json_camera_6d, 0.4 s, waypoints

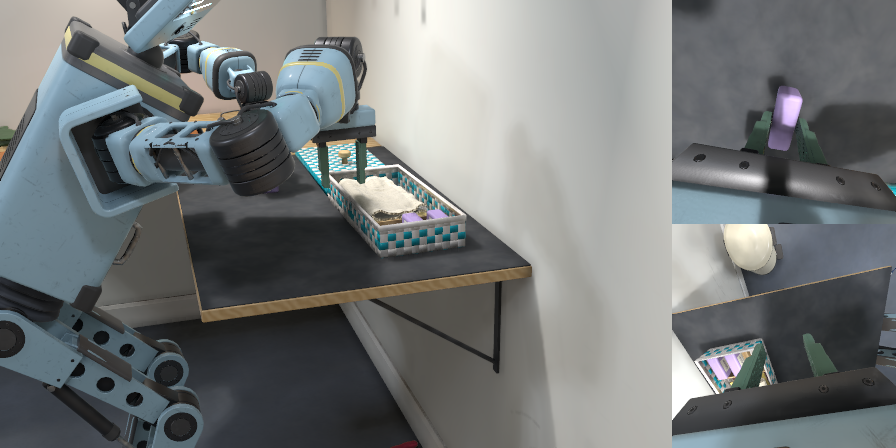R 13 -80 1445, 5 94 33, -96 13 -23, 53. L -182 -121 1991, 4 94 33, -16 -32 93, 35. Base. Camera 590, -4 -94 -33
{"right": {"position": [0.013, -0.080, 1.445], "rotation": [0.261, 0.311, -0.914, -0.964, 0.131, -0.231], "gripper": 0.053}, "left": {"position": [-0.182, -0.121, 1.991], "rotation": [-0.985, 0.097, -0.140, -0.164, -0.321, 0.933], "gripper": 0.035}, "base": [0.000, 0.000, 0.000]}

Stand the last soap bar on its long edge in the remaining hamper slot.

{"right": {"position": [0.013, -0.080, 1.445], "rotation": [0.261, 0.311, -0.914, -0.964, 0.131, -0.231], "gripper": 0.053}, "left": {"position": [-0.182, -0.126, 1.990], "rotation": [-0.985, 0.096, -0.142, -0.165, -0.322, 0.932], "gripper": 0.025}, "base": [0.000, 0.000, 0.000]}
